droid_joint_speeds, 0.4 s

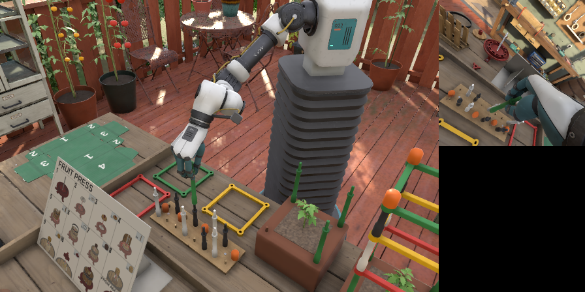R joints 20 47 91 23 -81 39, 491 -562 263, 1 0 -100, 75 -66 1, 6, tips 15 36 124, 24 57 125, 7 56 125, -10 42 56, -22 41 51. Torso joints 399. Base. Camera 1189 -558 869, -80 8 -59, 10 99 0

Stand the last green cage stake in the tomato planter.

[0.42, -0.64, 0.05, -0.54, -0.36, -0.32, 1.00, 0.000, 0.000, 0.000, 0.000, 0.000, 0.000, 0.000, 0.000, 0.000, 0.000, 0.000, 0.000, 0.000, 0.000, 0.000, 0.000, 0.000, 0.000, 0.000]
